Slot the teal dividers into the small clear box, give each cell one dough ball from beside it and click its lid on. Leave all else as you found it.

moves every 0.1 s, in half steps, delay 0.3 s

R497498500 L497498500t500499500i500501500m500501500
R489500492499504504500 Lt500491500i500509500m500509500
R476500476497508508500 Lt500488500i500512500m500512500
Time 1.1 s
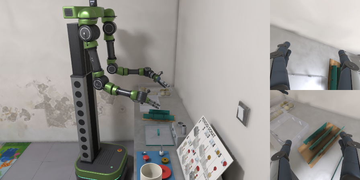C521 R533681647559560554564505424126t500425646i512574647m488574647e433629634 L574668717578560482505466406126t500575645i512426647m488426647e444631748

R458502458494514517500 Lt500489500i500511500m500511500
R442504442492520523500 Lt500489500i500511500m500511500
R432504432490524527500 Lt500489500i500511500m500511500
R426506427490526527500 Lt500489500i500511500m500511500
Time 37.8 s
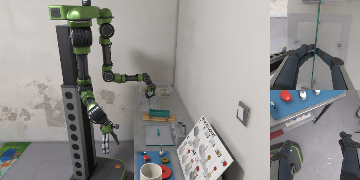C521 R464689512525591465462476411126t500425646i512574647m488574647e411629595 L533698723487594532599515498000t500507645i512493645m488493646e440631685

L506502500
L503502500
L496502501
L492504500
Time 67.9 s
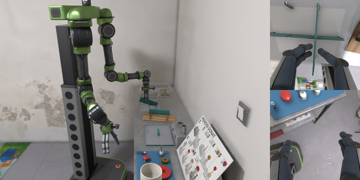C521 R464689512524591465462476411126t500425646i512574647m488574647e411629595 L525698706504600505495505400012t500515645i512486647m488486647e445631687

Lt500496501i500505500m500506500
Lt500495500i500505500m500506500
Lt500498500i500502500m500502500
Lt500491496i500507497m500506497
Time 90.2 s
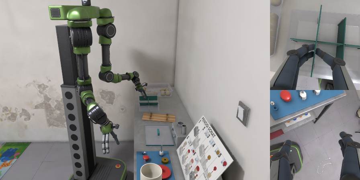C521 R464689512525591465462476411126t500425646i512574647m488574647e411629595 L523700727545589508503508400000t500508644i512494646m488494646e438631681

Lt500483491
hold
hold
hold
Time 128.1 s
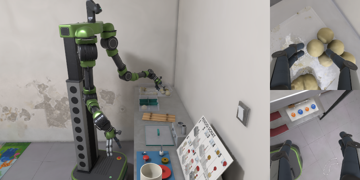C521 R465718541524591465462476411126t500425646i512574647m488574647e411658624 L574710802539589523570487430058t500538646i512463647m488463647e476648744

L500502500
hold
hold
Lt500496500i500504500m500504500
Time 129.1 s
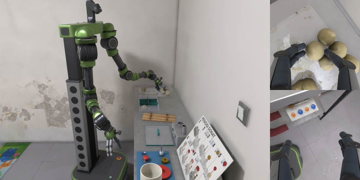C521 R464718541524591465462476411126t500425646i512574647m488574647e411658624 L575711802539589523570487430049t500533645i512468646m488467646e477648745

L499486499t500493499i500506499m500507499
L499472499i500506499
L497452500t500494499i500506499m500506499
L497438500t500497500i500504500m500504500
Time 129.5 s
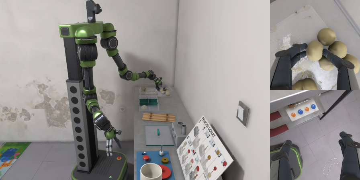C521 R464718541524591465462476411126t500425646i512574647m488574647e411658624 L574712802539589523570487430037t500527644i512473646m488472646e477648745

L497436500t500499500i500501500m500502500
L497446497i500501500
L499460499
L499474499
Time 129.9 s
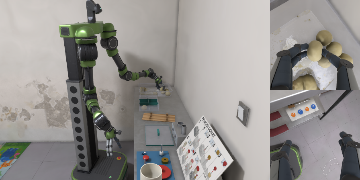C521 R465718541524591465462476411126t500425646i512574647m488574647e411658624 L574704802539589523570487430034t500525645i512475646m488474646e476648744

L497482500t500498500m500502500
L497488500t500499500i500501500
hold
Lt500499500m500501500
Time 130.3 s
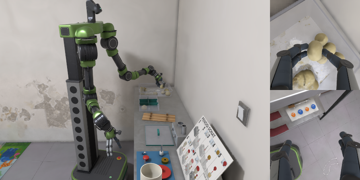C521 R464718541524591465462476411126t500425646i512574647m488574647e411658624 L575698802539589523570487430035t500526645i512474646m488474646e476649744

Li500501500
hold
Lt500499500
Li500501500
L496484493
L494458483t500499500
L487436459497498500500
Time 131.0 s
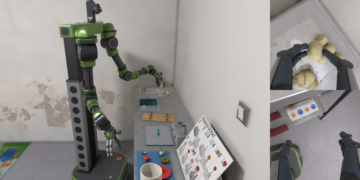C521 R464718541524591465462476411126t500425646i512574647m488574647e411658624 L574697802539589523570487430037t500527646i512474647m488473647e476649744

L477430426494496500500
L469442395492496500500
L462462374490496501500
L459478366489496500500
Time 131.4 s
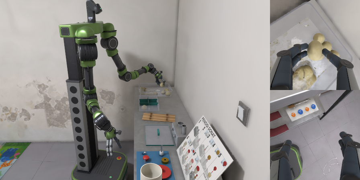C521 R465718541524591465462476411126t500425646i512574647m488574647e411658624 L573689797539589522571486431037t500528646i512474647m488473647e473651741

L459488363487498501500
L459494363487500501500
L459496363487502501500
L459496363487502501500
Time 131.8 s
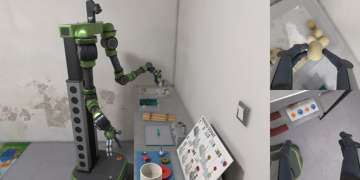C521 R464718541524591465462476411126t500425646i512574647m488574647e411658624 L567685775538591518573483434037t500528646i512474647m488473647e463656729

L459498363487502501500
L459498363487502501500
L459500363489502503500
L459500363489504506500
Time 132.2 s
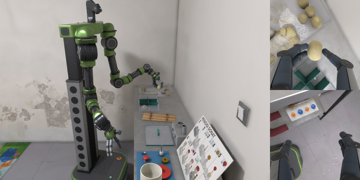C521 R464718541524591465462476411126t500425646i512574647m488574647e411658624 L560684752537592511572479434037t500528646i512474647m488473647e452659720

L460500364489504511500
L460502364490504518500
L462502363492506525500
L463506367493506533500
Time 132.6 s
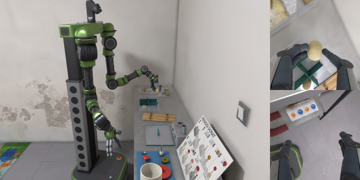C521 R464718541524591465462476411126t500425646i512574647m488574647e411658624 L553684729534594505572477435037t500528646i512474647m488473647e442659715

L466506376496508538500
L472512393497508540500
L476520411497506537500
L483526435497504528500
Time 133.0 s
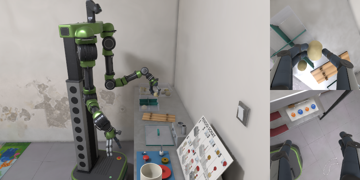C521 R464718541524591465462476411126t500425646i512574647m488574647e411658624 L547686706518598501573487433037t500528646i512474647m488473647e442659715

L489528463
L493522484499502507500
L496516496
L499508499
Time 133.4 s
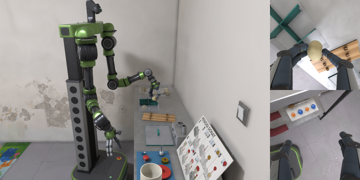C521 R465718541524591465462476411126t500425646i512574647m488574647e411658624 L544690694500600500572500431037t500528646i512474647m488473647e449659714

hold
hold
hold
hold
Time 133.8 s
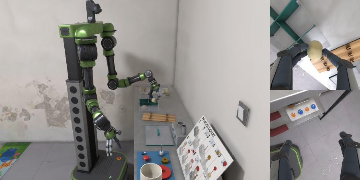C521 R464718541525591465462476411126t500425646i512574647m488574647e411658624 L543692693499600499572500431037t500528646i512474647m488473647e448659714

hold
hold
L497500503
L499500504
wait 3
L499524501
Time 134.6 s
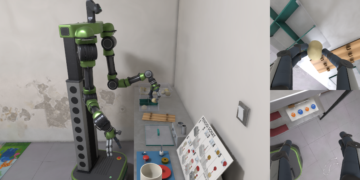C521 R464718541525591465462476411126t500425646i512574647m488574647e411658624 L544692693500600499572500431037t500528646i512474647m488473647e448659714

L500550503
L499572501
L499572501
L499558501
L499538501
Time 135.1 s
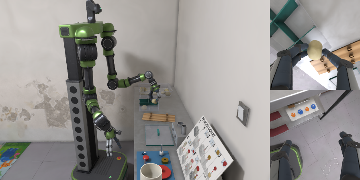C521 R464718541525591465462476411126t500425646i512574647m488574647e411658624 L544697693499600499572500430037t500528646i512474647m488473647e447659715

L499522501
L497512500
hold
hold
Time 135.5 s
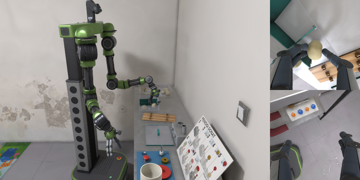C521 R464718541525591465462476411126t500425646i512574647m488574647e411658624 L544706694499600500572500430037t500528646i512474647m488473647e446659715

hold
L499492501
L499482501t500502500i500498500m500498500
L499468501t500507500i500493500m500493500
L500456500t500510500i500490500m500490500
